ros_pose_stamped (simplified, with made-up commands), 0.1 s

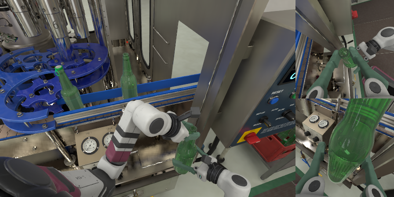R 474 59 981, 31 91 -29, 95 -32 0, 100. L 471 59 1145, 60 -46 -66, -62 -79 -1, 24. Head 29 43. Camera 125 40 1591, 64 35 -68, 48 -88 0
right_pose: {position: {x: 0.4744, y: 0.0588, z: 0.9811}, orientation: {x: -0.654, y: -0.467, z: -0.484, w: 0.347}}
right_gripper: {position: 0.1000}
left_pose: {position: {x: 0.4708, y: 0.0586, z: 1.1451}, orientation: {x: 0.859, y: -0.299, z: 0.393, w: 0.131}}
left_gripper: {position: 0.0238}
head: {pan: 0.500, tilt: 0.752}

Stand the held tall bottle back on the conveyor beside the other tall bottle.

right_pose: {position: {x: 0.4731, y: 0.0585, z: 0.9813}, orientation: {x: -0.654, y: -0.467, z: -0.484, w: 0.347}}
left_pose: {position: {x: 0.4710, y: 0.0638, z: 1.1486}, orientation: {x: 0.858, y: -0.299, z: 0.395, w: 0.132}}
left_gripper: {position: 0.0000}
head: {pan: 0.501, tilt: 0.751}
